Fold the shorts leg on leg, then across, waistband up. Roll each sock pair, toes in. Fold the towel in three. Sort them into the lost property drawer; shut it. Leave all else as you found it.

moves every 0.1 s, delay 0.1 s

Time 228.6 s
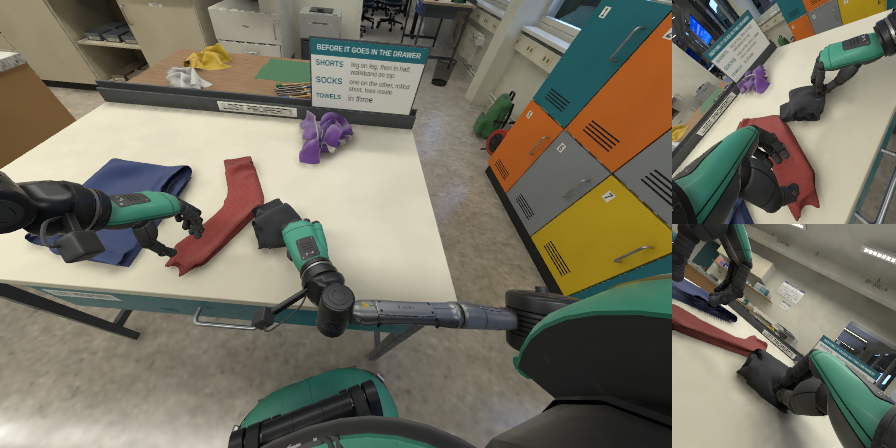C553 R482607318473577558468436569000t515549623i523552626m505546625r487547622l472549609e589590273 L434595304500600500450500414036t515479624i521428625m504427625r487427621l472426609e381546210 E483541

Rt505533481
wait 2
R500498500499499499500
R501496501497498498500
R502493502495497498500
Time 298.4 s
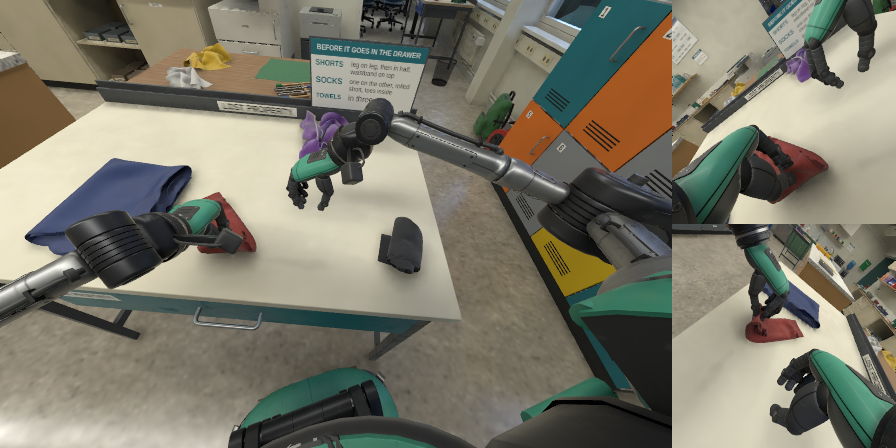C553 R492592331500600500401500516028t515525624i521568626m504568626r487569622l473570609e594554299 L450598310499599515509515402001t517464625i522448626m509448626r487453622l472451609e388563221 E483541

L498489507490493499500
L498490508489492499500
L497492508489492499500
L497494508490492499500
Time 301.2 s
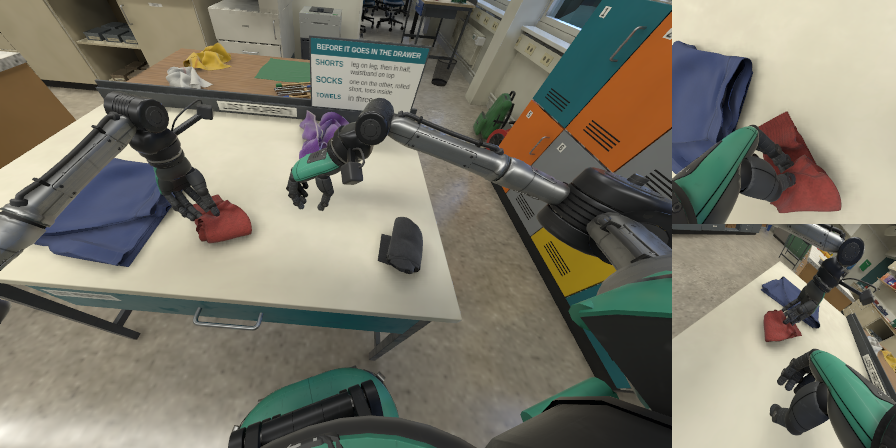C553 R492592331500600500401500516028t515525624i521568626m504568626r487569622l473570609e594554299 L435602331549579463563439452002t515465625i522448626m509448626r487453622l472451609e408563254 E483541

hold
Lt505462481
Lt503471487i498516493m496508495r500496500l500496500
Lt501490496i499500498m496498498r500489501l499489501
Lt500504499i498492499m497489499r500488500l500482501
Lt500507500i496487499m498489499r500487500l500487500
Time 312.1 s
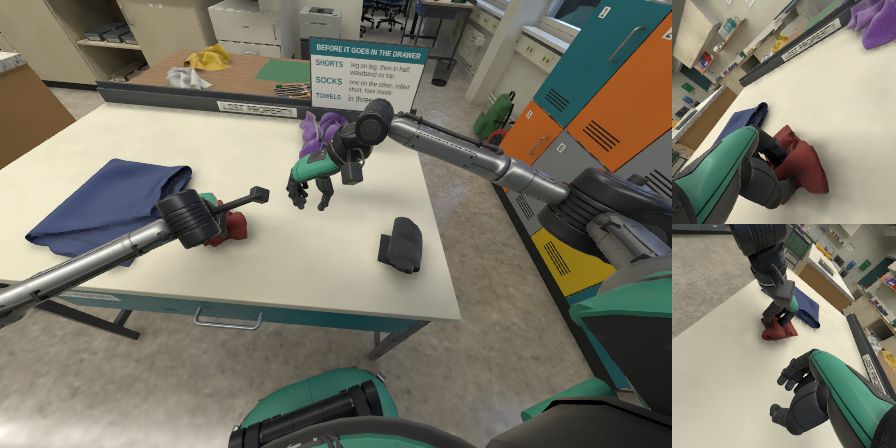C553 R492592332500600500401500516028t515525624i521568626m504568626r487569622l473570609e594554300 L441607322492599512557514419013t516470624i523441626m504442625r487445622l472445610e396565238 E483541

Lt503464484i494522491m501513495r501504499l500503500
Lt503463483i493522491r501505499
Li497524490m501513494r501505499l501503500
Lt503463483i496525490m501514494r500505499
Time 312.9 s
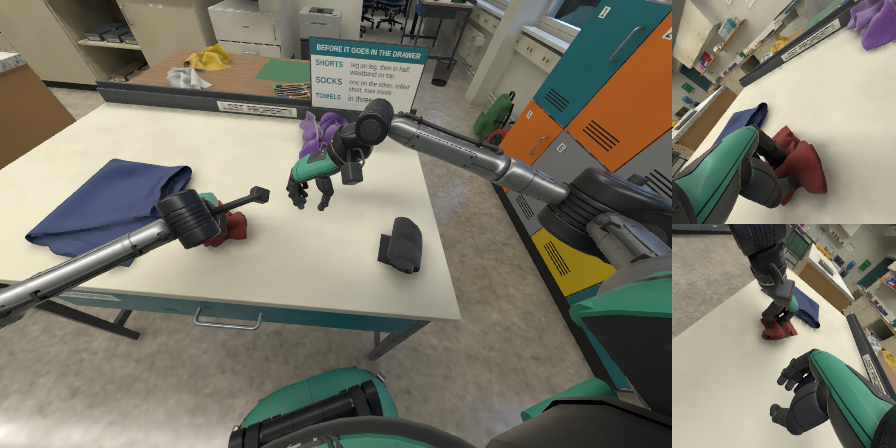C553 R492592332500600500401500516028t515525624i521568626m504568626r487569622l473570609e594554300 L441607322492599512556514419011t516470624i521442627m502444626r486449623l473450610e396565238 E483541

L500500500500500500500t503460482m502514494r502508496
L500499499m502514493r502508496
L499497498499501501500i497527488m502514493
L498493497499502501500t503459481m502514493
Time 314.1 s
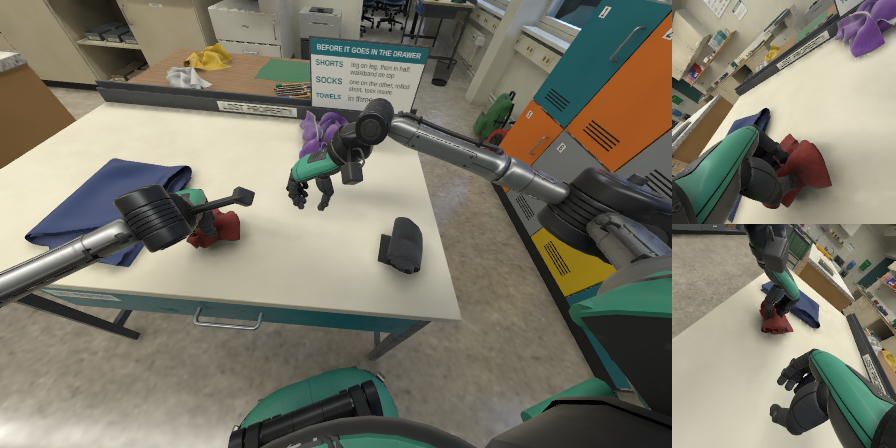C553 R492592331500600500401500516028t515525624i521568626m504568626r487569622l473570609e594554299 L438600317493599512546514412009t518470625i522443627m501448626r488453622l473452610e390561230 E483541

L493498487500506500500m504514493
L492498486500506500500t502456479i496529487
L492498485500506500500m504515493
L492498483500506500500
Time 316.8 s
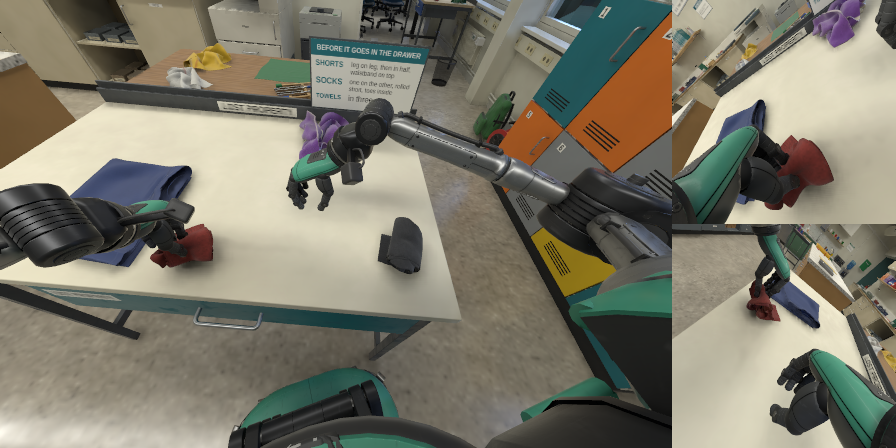C553 R492592331500600500401500516028t515525624i521568626m504568626r487569622l473570609e594554299 L431597305501600496531496405008t520470625i522445627m501449627r488455621l473452610e383551218 E483541

L496496508489497497500
L496497507489498497500
L496498508489498497500
L497498508489498496500
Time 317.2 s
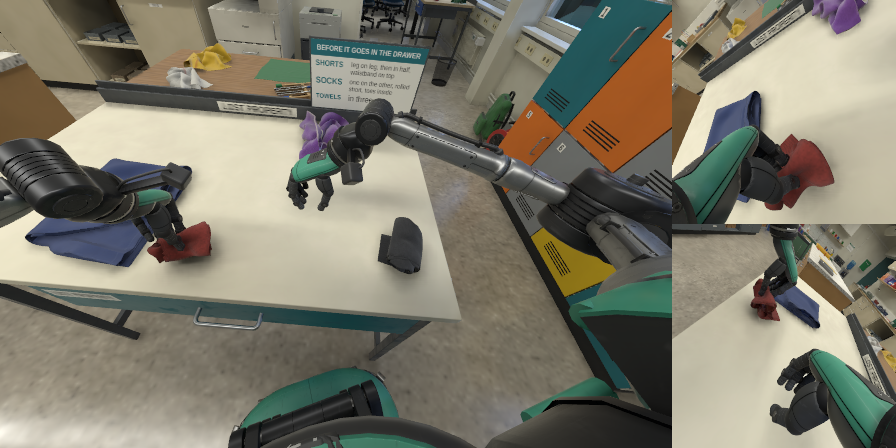C553 R492593332500600500401500516028t515525624i521568626m504568626r487569622l473570609e594554299 L429595308507598481534480408008t519471626i522446627m501450627r488455621l473452610e385552226 E483541

L497499509489497496500
L496500510489497496500
L495501510489497496500m504513493
L494501510490498496500
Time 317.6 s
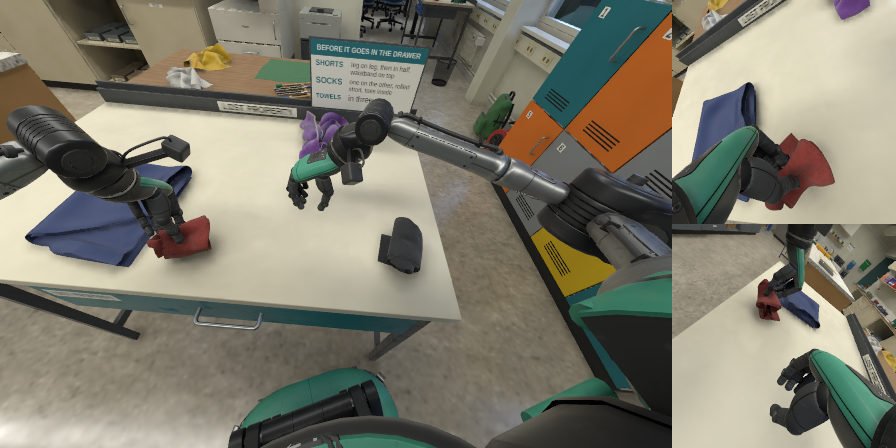C553 R492593332500600500401500516028t515525624i521568626m504568626r487569622l473570609e594554299 L428595311514593466535463414008t519471626i522446627m501450626r488455621l473452610e388552233 E483541

L494501510490498496500
L494502511490497496500
L494502511489497496500
L494502511489497496500
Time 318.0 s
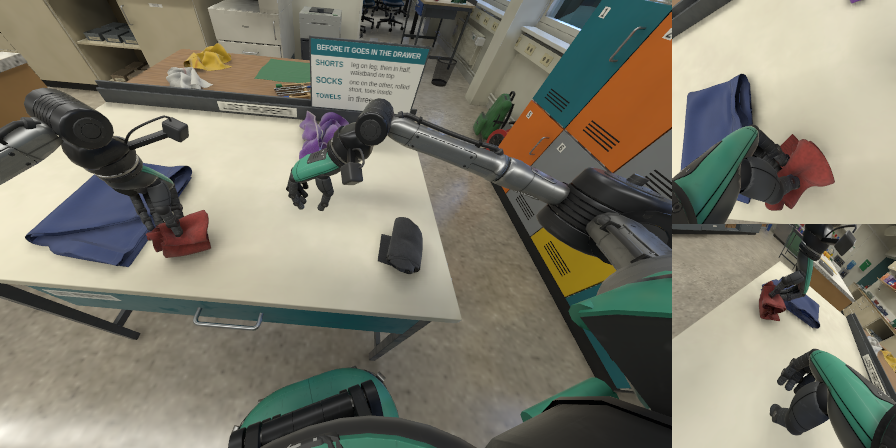C553 R492592332500600500401500516028t515525624i521568626m504568626r487569622l473570609e594554299 L426596315522586453535449422008t519471626i522446627m502451626r488456620l473452610e392552241 E483541

L495502510490498496500
L495503510490498496500
L495504510490498496500
L494506510489498495500
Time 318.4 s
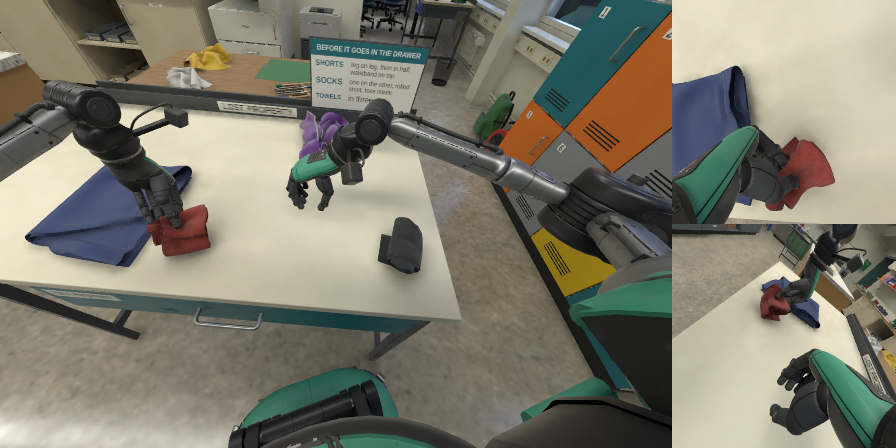C553 R492592332500600500401500516028t515525624i521568626m504568626r487569622l473570609e594554299 L424597318529576442533435432008t519471626i522447627m502451626r488456620l473452610e397552249 E483541

L494507510489499495500
L494508510490499496500
L496508509491499496500
L496507508492498496500
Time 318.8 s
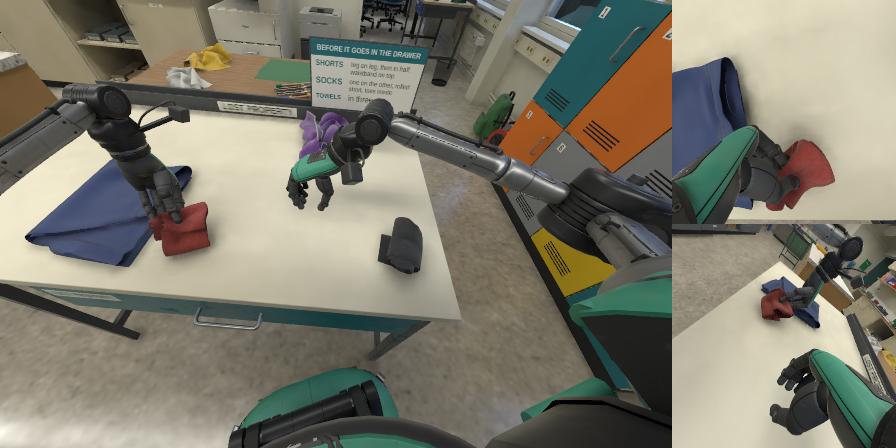C553 R492593331500600500401500516028t515525624i521568626m504568626r487569622l473570609e594554299 L421599322535564432529423443007t519471626i522447627m502451626r488456620l473452610e405551258 E483541

L497505505494499497500
L498504503496499499500
L499502502498500500500
hold
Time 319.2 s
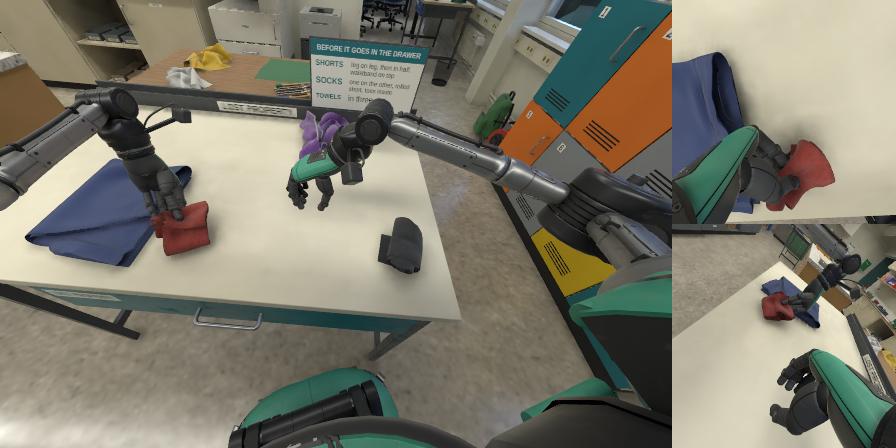C553 R492593331500600500401500516028t515525624i521568626m504568626r487569622l473570609e594554299 L421601324539557427527418450007t519471626i522447627m502451626r488456620l473452610e411550263 E483541

hold
hold
L500500499
L501499498
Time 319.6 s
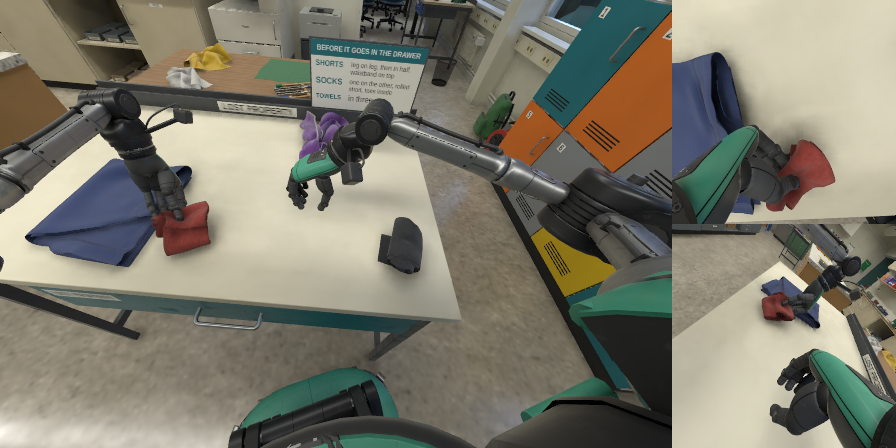C553 R492593332500600500401500516028t515525624i521568626m504568626r487569622l473570609e594554299 L420601324538557427527418450007t519471626i522447627m502451626r488456620l473452610e411550263 E483541

L502499496
L503499495499500499500
L503499494
L503499493
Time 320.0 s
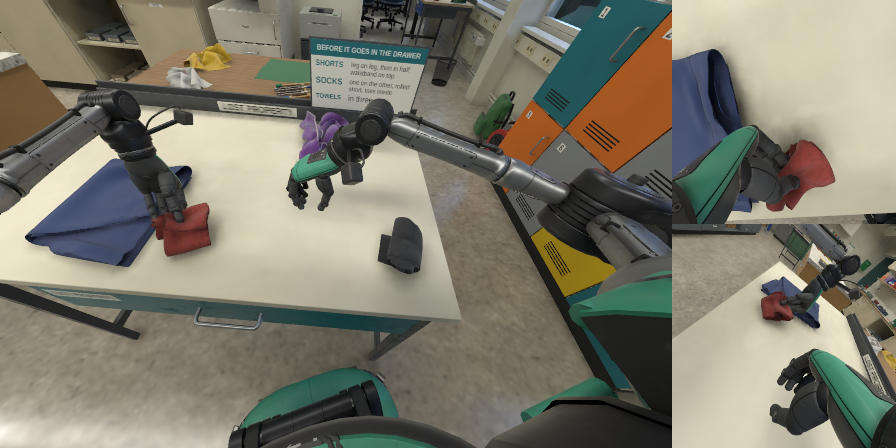C553 R492593332500600500401500516028t515525624i521568626m504568626r487569622l473570609e594554299 L421601323538556427526417450007t519471626i522447627m502451626r488456620l473452610e410551262 E483541

L503499492
L503499493499499500500
L503499494
L503499495499500499500
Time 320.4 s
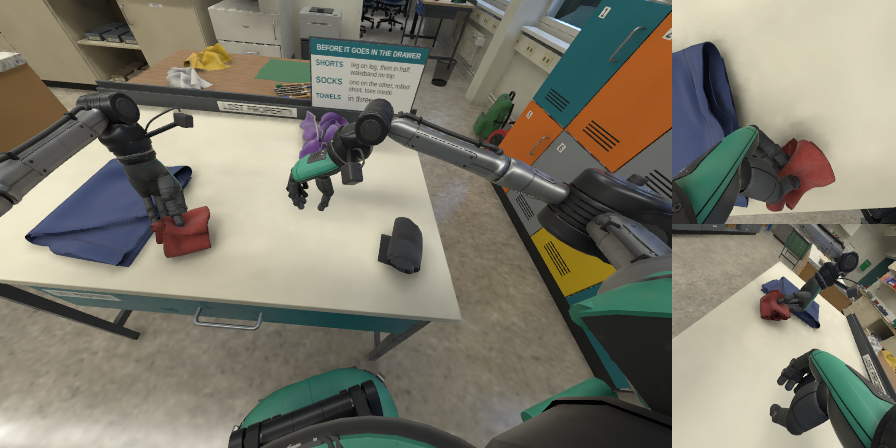C553 R492593332500600500401500516028t515525624i521568626m504568626r487569622l473570609e594554299 L423601320539556427527417451007t519471626i522447627m502451626r488456620l473452610e407552259 E483541

L502499496
L502500497
L501500498
hold
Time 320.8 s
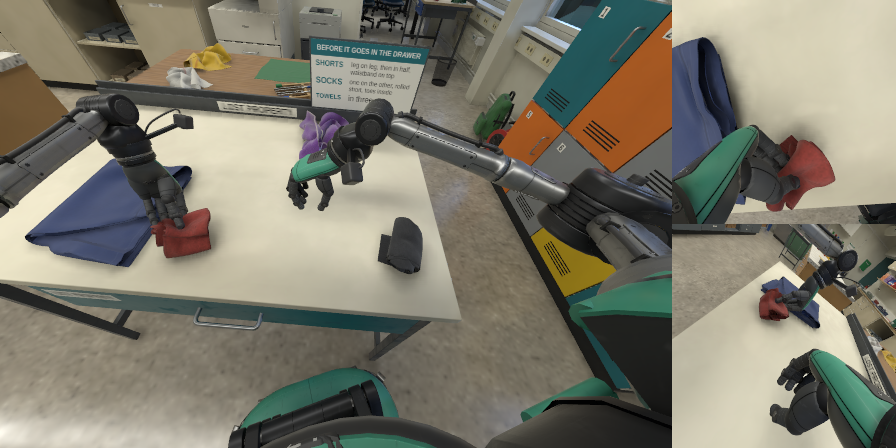C553 R492593332500600500401500516028t515525624i521568626m504568626r487569622l473570609e594554299 L423601319539555426526417451007t519471626i522447627m502451626r488456620l473452610e406553257 E483541

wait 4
Lt501455480i496525488r500501499l500499500
Lt499468488i498512495m502503496r499493501l499495500
Lt496490497i499496499m502489499r499483502l498482501
Lt496504499i499488500m501485500r499482501l499481501
Lt496505499i499488498m502487499r501487500l500488500
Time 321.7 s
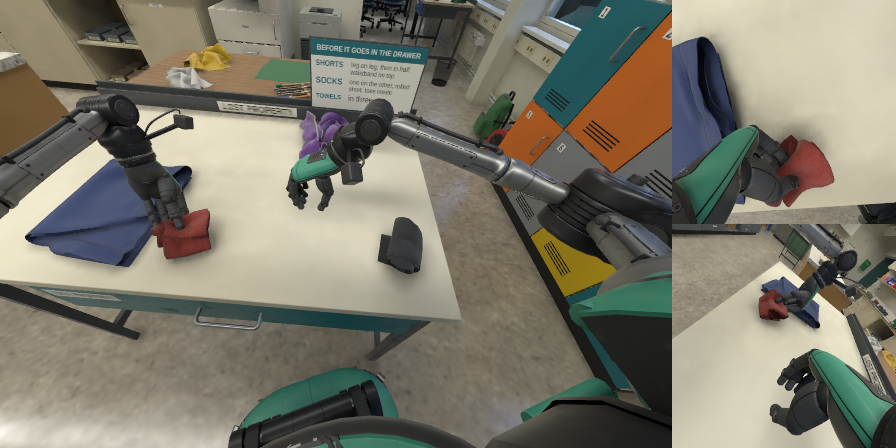C553 R492593332500600500401500516028t515525624i521568626m504568626r487569622l473570609e594554299 L423601319539555426526417451013t518470625i522441627m503442626r487444622l471440610e406553257 E483541

Lt497506499i499490498m502489499r501490500l502495499
Li500494498m501494499r500494500l501496499
Lt500500499i500499500m500499500
Lt501499500i500499500m500499500
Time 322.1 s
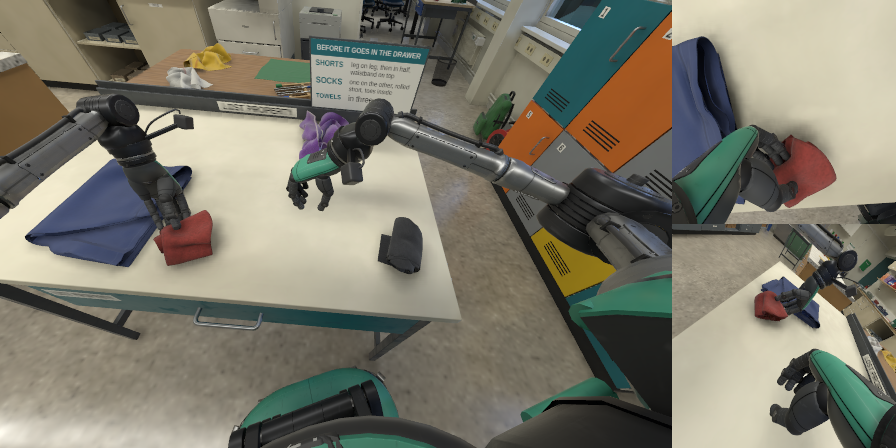C553 R492593332500600500401500516028t515525624i521568626m504568626r487569622l473570609e594554299 L423601319539555426526417451031t514476624i521429625m504430625r488432621l472430610e406553258 E483541

Lt501492499i500501500m500501500r500502500l500502500
Lt502485497i500505499m500502499
Lt502479494i500509498m500505499
Lr500501500l500501500
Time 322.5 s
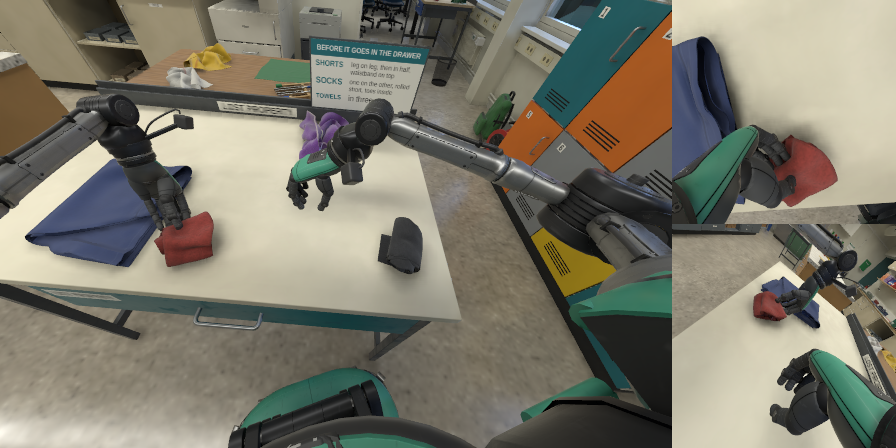C553 R492593332500600500401500516028t515525624i521568626m504568626r487569622l473570609e594554299 L423601319539555426526417451013t516462621i521434624m504432624r487433621l472431610e406553258 E483541

Lt500495499i500503500r500502500l500502500
Lt500502501i500501500m500501500
Lt500504502i500500501r500502500l500503500
Lt500505502r500502500
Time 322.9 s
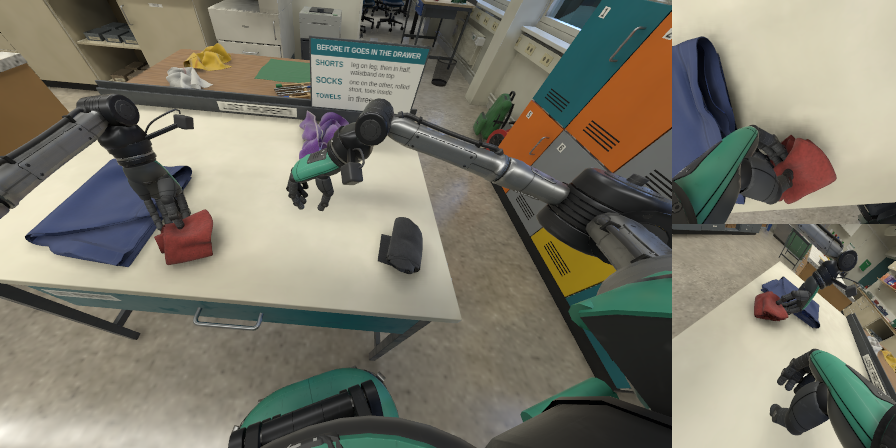C553 R492593332500600500401500516028t515525624i521568626m504568626r487569622l473570609e594554299 L423601319539555426526417451012t516461622i521434625m504434624r487435621l472433610e406553258 E483541

Lt499505502i500499501m500500501
Lr500502500l500501500
Ll500501500
L499500501501500500500r500502500l501502500
L498499503501500501500
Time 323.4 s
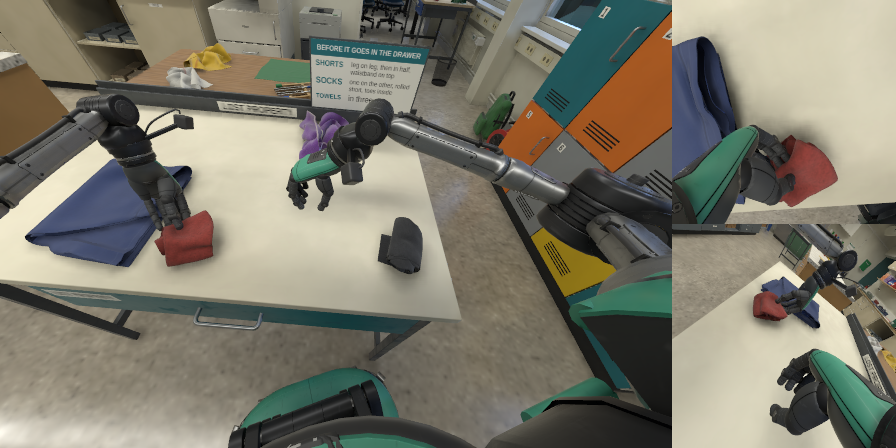C553 R492593332500600500401500516028t515525624i521568626m504568626r487569622l473570609e594554299 L423601319539555426526417451017t515466624i521433626m504434625r487438621l472436610e406553258 E483541

L497499506502500501500t500501501
L496499510503500501500
L494499512503500502500t500501500m500501500
L493498514504500502500i500501500r500501500l500501500
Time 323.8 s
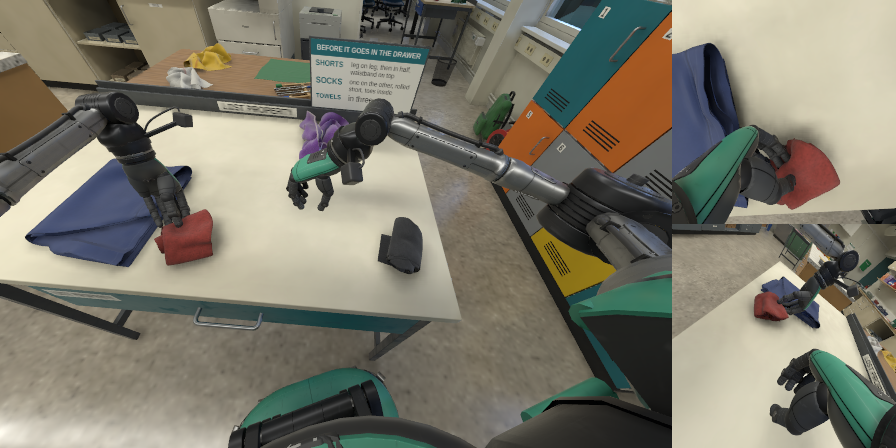C553 R492593332500600500401500516028t515525624i521568626m504568626r487569622l473570609e594554299 L422601322538558428527419449018t515467624i521433626m504434625r487439621l473437610e408552260 E483541

L493497514506500503500e502491504
L493495513509500505500t500505500r500495500l500495500
L493491512512500506500t500508500i500498500m500497500r500492500l500492500
L494488511514500507500r500493500
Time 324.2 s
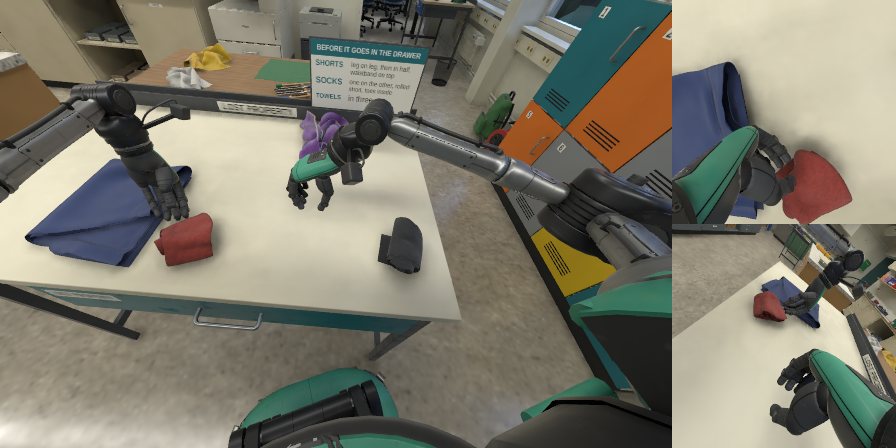C553 R492593332500600500401500516028t515525624i521568626m504568626r487569622l473570609e594554299 L419600328535567434531426441020t515470624i521434626m504435625r487437621l473435610e407549260 E483541

L495485509514500507500i500498500
L498484506514501506500
L500484504514502506500
L501484503514504506500
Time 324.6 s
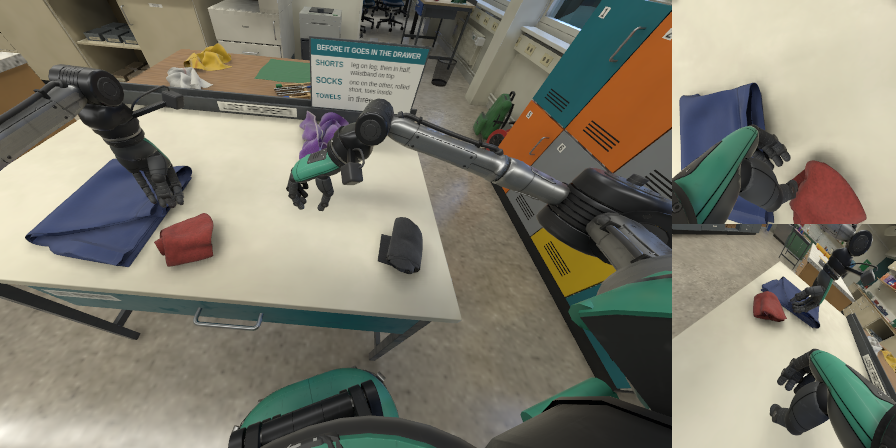C553 R492593332500600500401500516028t515525624i521568626m504568626r487569622l473570609e594554299 L417594332527582449537442427028t515475624i521432626m504432625r487431621l473430610e400548254 E483541

L502484501513506505500
L503484500513506505500
L504484500513506505500
L504485500514506505500
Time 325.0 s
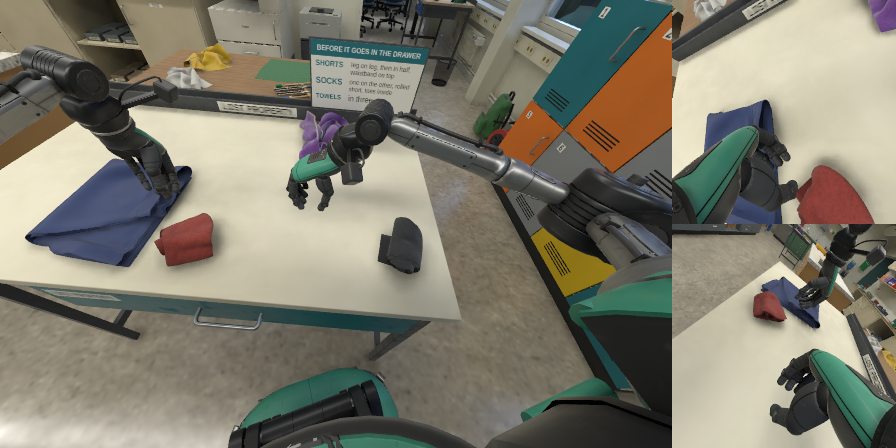C553 R492593332500600500401500516028t515525624i521568626m504568626r487569622l473570609e594554299 L417588333515592464536461415028t515475624i521432626m504432625r487431621l473430610e395547248 E483541

L504488501513506504500
L504491501512507504500
L506493501510507503500
L508495502508508502500e494498492
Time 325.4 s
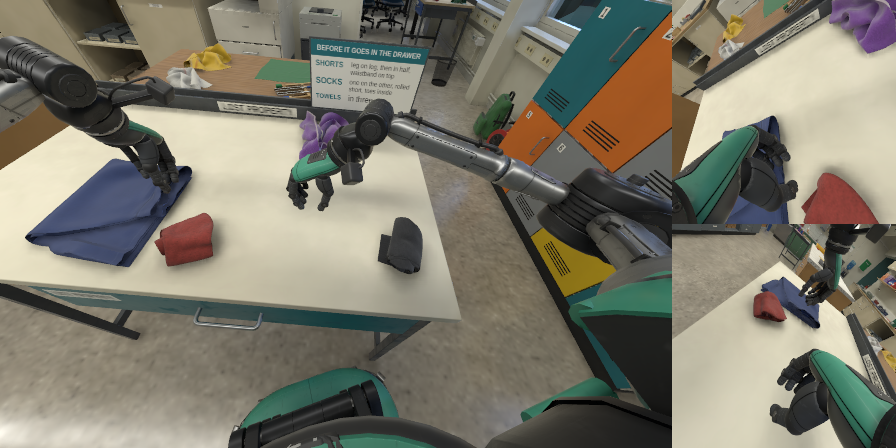C553 R492593332500600500401500516028t515525624i521568626m504568626r487569622l473570609e594554299 L418584334506598480529480407028t515475624i521432626m504432625r487431621l473430610e391548242 E483541

L511496502507509501500
L515496502506509501500
L518496503506509501500
L520497503506509500500
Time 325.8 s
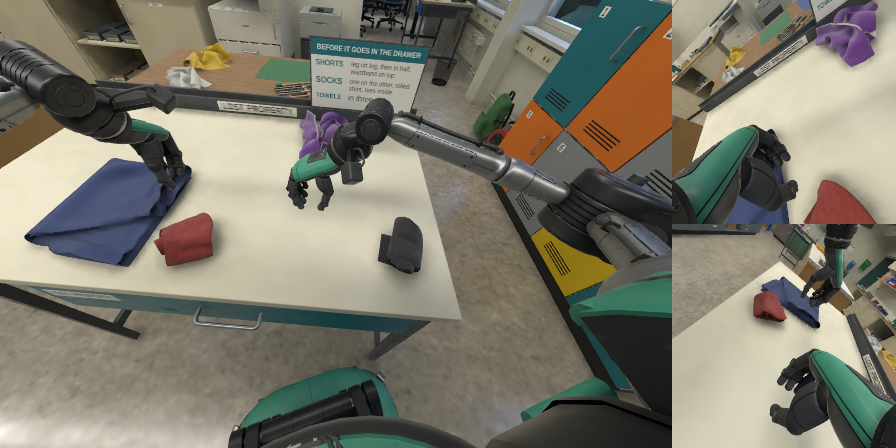C553 R492592331500600500401500516028t515525624i521568626m504568626r487569622l473570609e594554299 L423582335502599490518489402028t515475624i521432626m504432625r487431621l473430610e390547241 E483541

L521498503506509500500
L520498502506508501500
L518499502505507501500
L514499501503505500500
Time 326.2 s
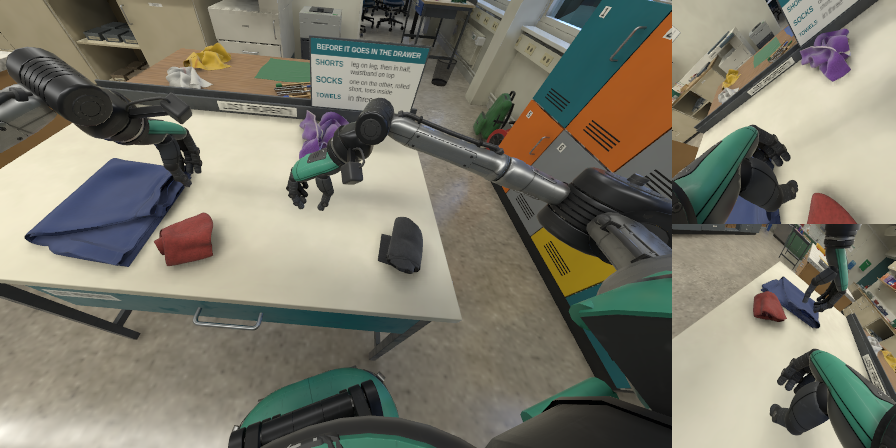C553 R492592331500600500401500516028t515525624i521568626m504568626r487569622l473570609e594554299 L431581337500600498506498400028t515475624i521432626m504432625r487431621l473430610e391549241 E483541

L509500501502503500500
hold
L501500500
hold
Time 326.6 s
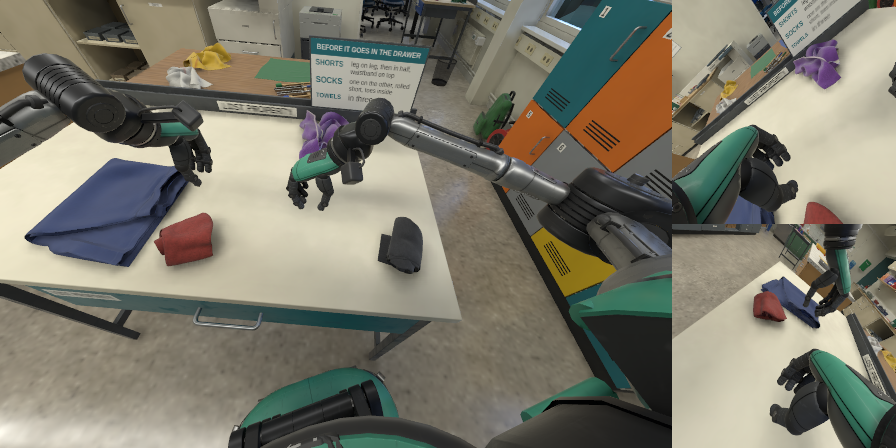C553 R492592331500600500401500516028t515525624i521568626m504568626r487569622l473570609e594554299 L435581338499600500502500400028t515475624i521432626m504432625r487431621l473430610e391549242 E483541

hold
R503499503500502500500t500495500i500505500m500505500r500505500l500505500
R505499506500504500500t500492500i500508500m500508500r500508500l500509500
R508498511500507500500r500507500
R510498514500510500500
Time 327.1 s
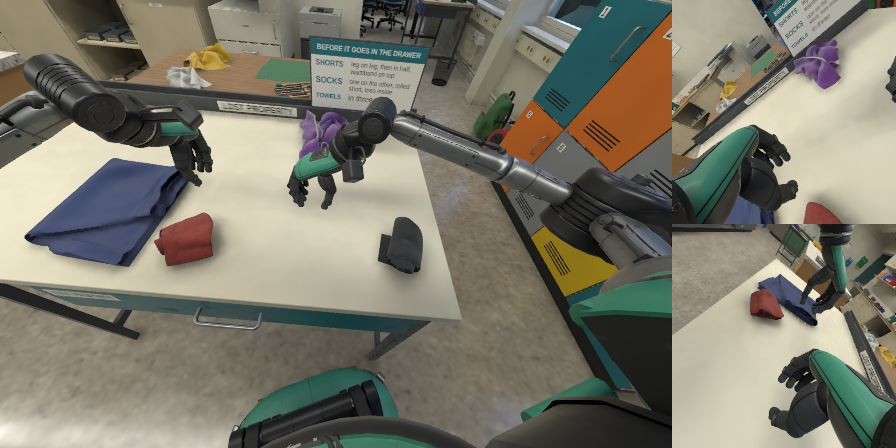C553 R494592334500600500402500521041t515519624i521575626m504575626r487576622l473578610e595554299 L435581338499600500502500400028t515475624i521432626m504432625r487431621l473430610e391549242 E483541

R513497518500512500500
R514497519500513500500
R514496520501514500500
R515496521501515500500
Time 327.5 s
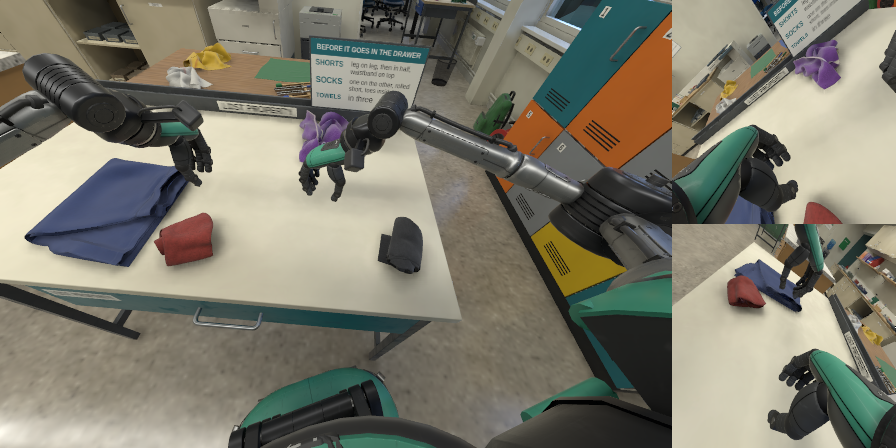C553 R498591341500600500407500536044t515517624i521576626m504576626r487577622l473579609e597553298 L435581338499600500502500400028t515475624i521432626m504432625r487431621l473430610e391549242 E483541

R515496521500515500500
R515496521500515500500
R514496520500514500500
R515496520501514500500
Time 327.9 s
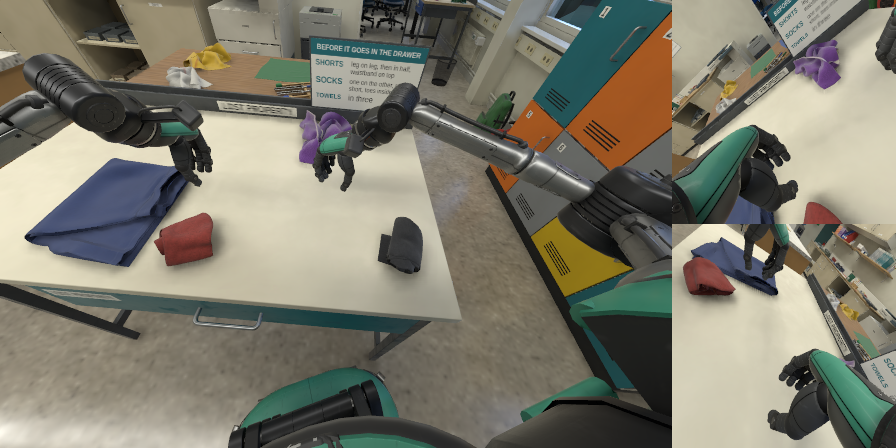C553 R505589351500600500418500557044t515517624i521576626m504576626r487577622l473579609e599551297 L435581338499600500502500400028t515475624i521432626m504432625r487431621l473430610e391549242 E483541

R515497521501514500500
R515497521500514499500
R514497520500514499500
R514496520500515500500
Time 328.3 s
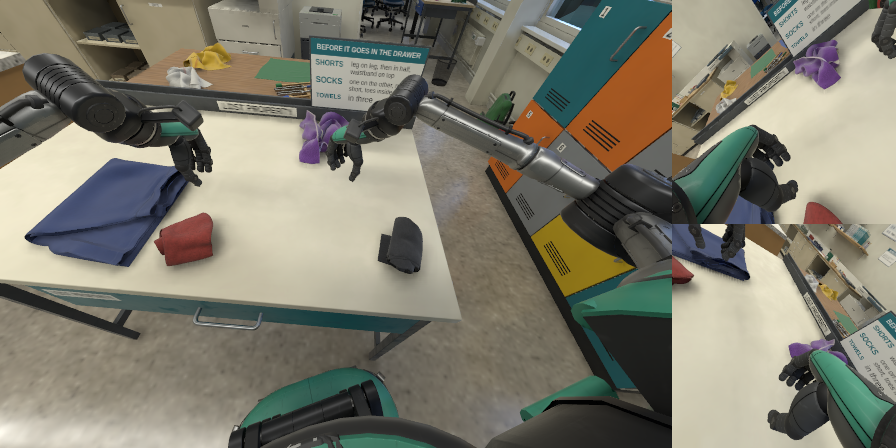C553 R511588360500600500431500573044t515517624i521576626m504576626r487577622l473579609e599551297 L435581338499600500502500400028t515475624i521432626m504432625r487431621l473430610e391549242 E483541

R515496520500515500500
R515496520500514500500e499495502
R513497519501513500500
R511497516501511500500
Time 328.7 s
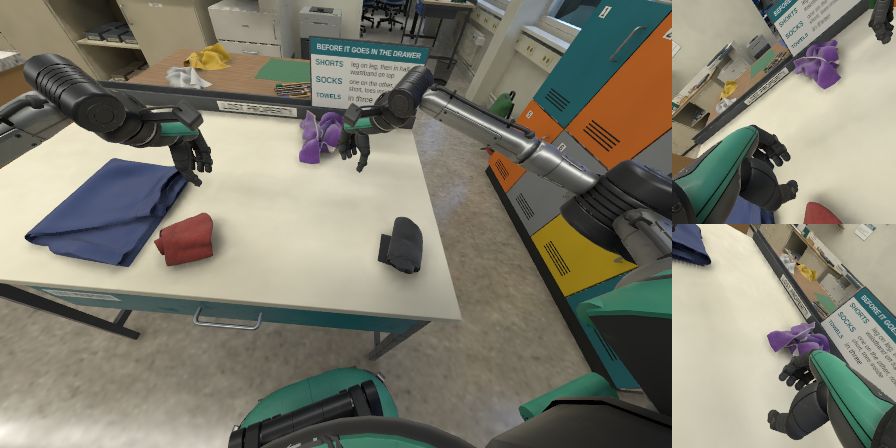C553 R516587367499600499446500584044t515517624i521576626m504576626r487577622l473579609e599550298 L435581338499600500502500400028t515475624i521432626m504432625r487431621l473430610e391549242 E483541

R508498512500509499500
R506498508500506499500
R503499504500503500500
hold
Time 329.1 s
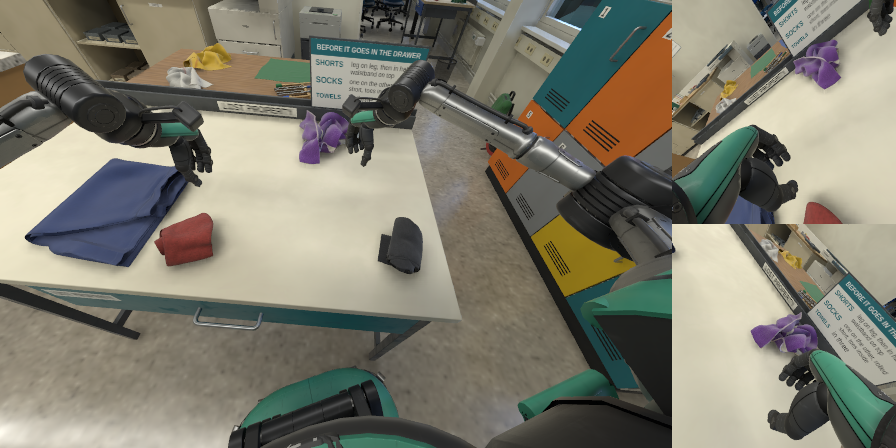C553 R519586372500600500456500590044t515517624i521576626m504576626r487577622l473579609e597549299 L435581338499600500502500400028t515475624i521432626m504432625r487431621l473430610e391549242 E483541

hold
hold
R499499498500499500500 L499500501500498500500i500499500m500499500r500499500l500498500
R498498496500497500500 L498500503500496500500
R496496493500495500500 L498501506500493500500
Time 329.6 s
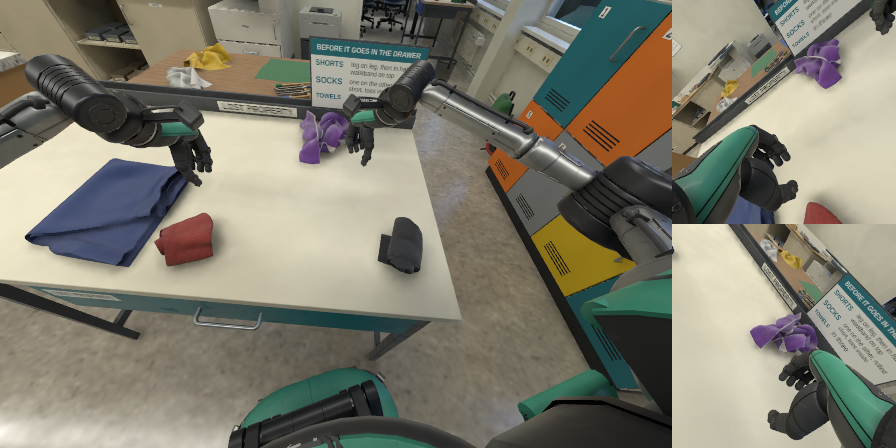C553 R519586371500600500455500589044t515517624i521576626m504576626r487577622l473579609e598549299 L434581338500600500505500400029t515475624i521431626m504431625r487431621l473428610e392549242 E483541

R495495490500494500500 L498502508500490500500
R494495488500492500500 L497502509500488500500
R494494487500491500500 L496502510500487500500
R493494486500491500500 L496502511500486500500
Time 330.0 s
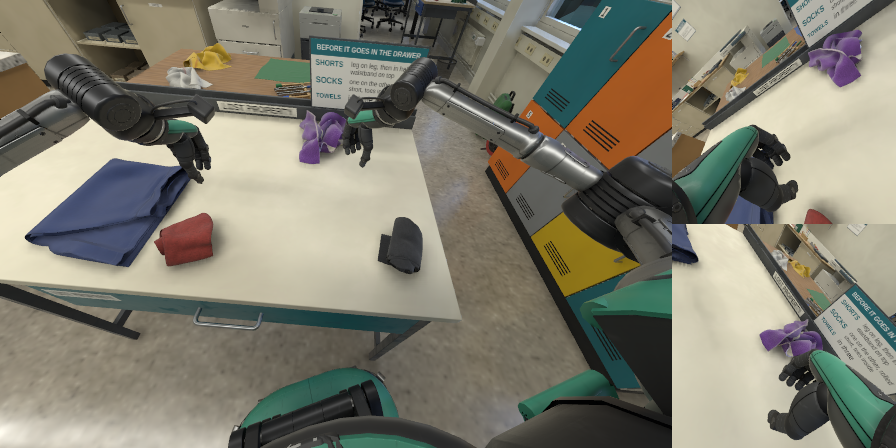C553 R516584367500600500445500584044t515517624i521576626m504576626r487577622l473579609e599549298 L433582342500600500520500402029t515475624i521431626m504431625r487431621l473428610e394550246 E483541

R493493486500491500500 L496502511500485500500
R493494486500491500500 L496502511501486500500
R493493486500491500500 L496502511501486500500e509497512
R493494486500491500500 L495502511500486501500
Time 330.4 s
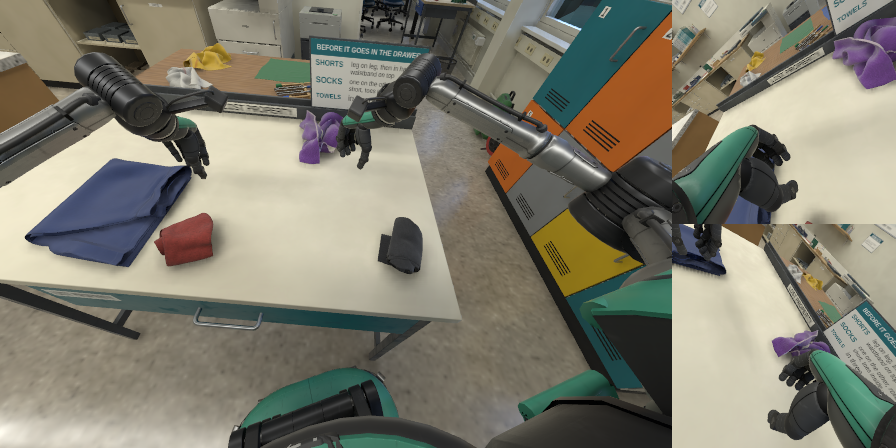C553 R514582361500600500435500576044t515517624i521576626m504576626r487577622l473579609e600548297 L431583347500600500540500408029t515475624i521431626m504431625r487431621l473428610e398550251 E483541

R493494486500491500500 L496502511500486501500
R493494487500491500500 L496502511500486500500
R493494486500491500500 L496502511500486500500
R493493486500491500500 L496502511500486500500
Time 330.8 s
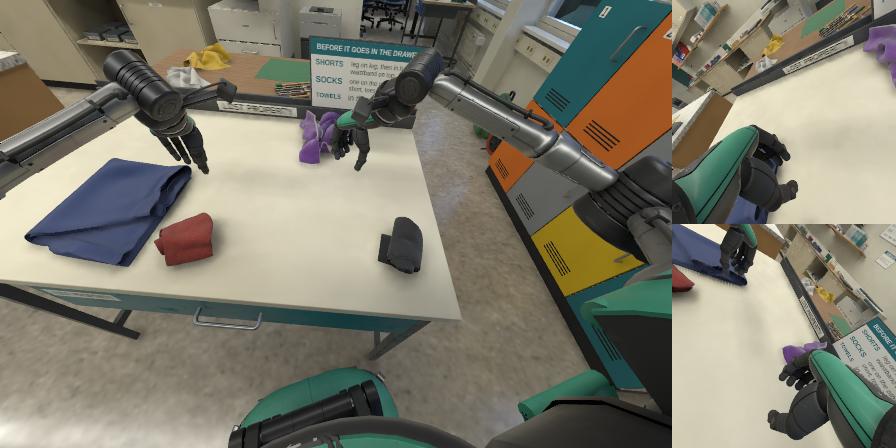C553 R511579355500600501426500567044t515517624i521576626m504576626r487577622l473579609e601547297 L429584351500600500558500418029t515475624i521431626m504431625r487430621l473428610e403549256 E483541

R493493486499491500500 L496502511500486500500
R493493486499491500500 L496502511500486500500
R493494487500491500500 L496502511500486501500
R494495488500492500500 L496502510500487501500
